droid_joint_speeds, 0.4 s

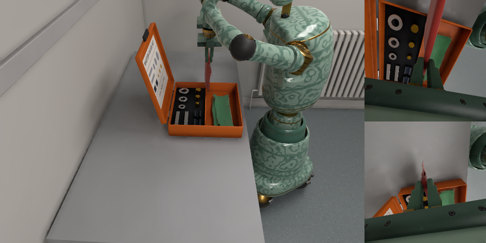R joints 126 29 -91 102 -108 117 -56, 471 -98 245, 1 0 -100, -100 -2 -1, 10. L joints 129 32 -94 105 -105 115 -54, 465 118 243, 0 0 -100, -100 -2 0, 9. Torso joints 224. Base. Camera 506 1363 861, 6 -78 -62, -100 -6 -2

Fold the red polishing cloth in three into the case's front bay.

[0.00, 0.01, 0.00, 0.01, 0.00, 0.00, 0.00, 0.99, 0.00, -0.01, 0.00, 0.00, 0.00, 0.00, 0.01, 1.00, 0.000, -0.038, 0.247, -0.036]
